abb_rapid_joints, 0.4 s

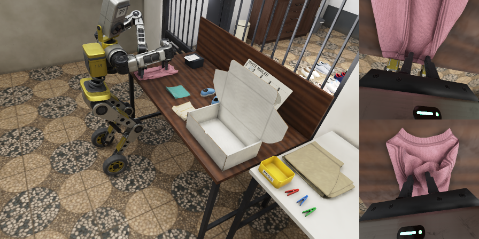R joints 97 4 -105 76 99 -76 59, 472 37 810, 5 1 -100, 20 -98 0, 32. L joints 111 10 -114 125 101 -59 108, 251 -2 804, -7 -3 -100, 2 -100 3, 30. Torso joints 290. Base. Camera -378 -1591 1824, 41 64 -64, 87 -48 8
T_ROB_R: MoveAbsJ [97.5,3.5,-105.4,75.5,98.7,-76.3,58.8], vmax, fine, tool0;
T_ROB_R: g_MoveTo 31.6;
T_ROB_L: MoveAbsJ [111.3,9.8,-113.6,124.8,101.2,-59.3,108.1], vmax, fine, tool0;
T_ROB_L: g_MoveTo 30.0;
Set_torso [289.7];
Set_base [0.0,0.0,0.0];

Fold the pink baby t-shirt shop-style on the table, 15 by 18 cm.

T_ROB_R: MoveAbsJ [97.8,1.8,-104.4,73.8,99.2,-77.4,58.2], vmax, fine, tool0;
T_ROB_R: g_MoveTo 34.7;
T_ROB_L: MoveAbsJ [112.5,11.9,-113.4,126.4,102.7,-61.1,107.0], vmax, fine, tool0;
